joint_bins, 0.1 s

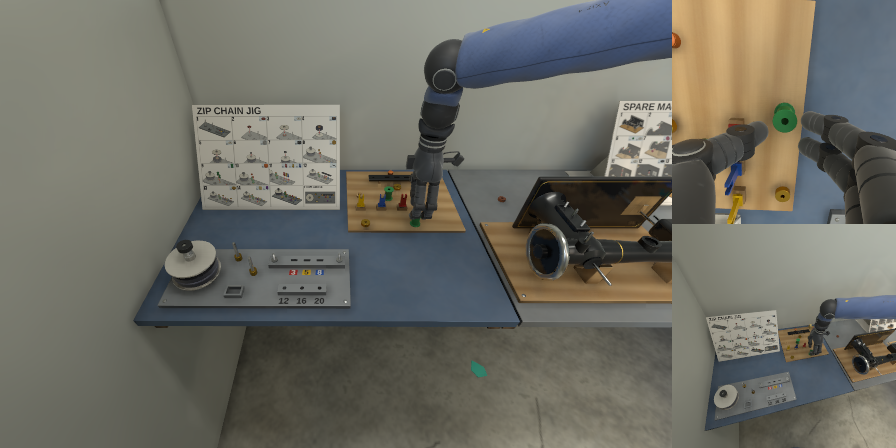R joints 120 41 -128 107 -67 16 -23, 750 -289 74, -1 1 -100, -100 10 1, 33, tips 0 -28 176, 15 27 178, -15 27 178. Torso joints 555. Base. Head -5 43. Camera 139 -14 596, 73 -6 -68, -9 -100 0

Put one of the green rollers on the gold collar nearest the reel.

128 128 128 128 128 128 128 55 128 128 128 128 128 128 128 128 128 128 128 128 128 128 128
